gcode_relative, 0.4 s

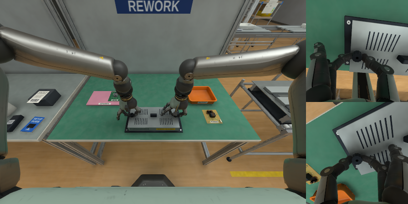R 488 -137 68, -1 0 -100, 32 95 0, 17, tips 0 -18 144, 23 80 145, 0 17 146, -23 79 145. L 486 129 69, -1 -1 -100, 3 -100 1, 17, tips 0 19 144, 23 -84 143, 0 -16 145, -23 -77 145. Base. Head 0 48. Camera 133 0 580, 67 0 -75, 0 -100 0

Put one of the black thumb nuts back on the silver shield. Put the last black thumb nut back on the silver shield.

T1 G91 G1 X0.0 Y0.1 Z-0.2 A-0.1 B-0.4 C-50.9 S2.6
T2 G91 G1 X0.1 Y1.5 Z0.0 A0.2 B-1.0 C-50.8 S2.7
